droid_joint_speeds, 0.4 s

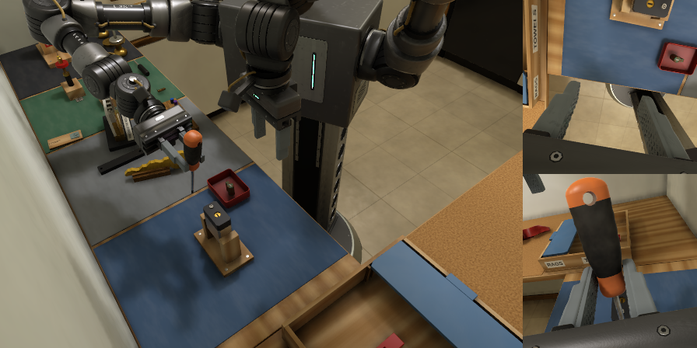R joints 111 44 -117 129 3 -11 -84, 496 -31 1151, 34 91 -25, 94 -35 2, 27. L joints 151 13 -123 105 -57 52 -29, 448 120 1216, 0 -1 -100, -50 -87 0, 60. Torso joints 719. Base. Camera 920 370 1689, -60 -35 -72, -46 89 -4

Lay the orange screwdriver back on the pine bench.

[0.48, -0.38, -0.31, -0.59, -0.84, 1.54, -0.44, 1.00, 0.00, 0.49, -0.05, 0.13, -0.49, -0.13, -0.58, 0.45, 0.000, 0.000, 0.000, 0.000]
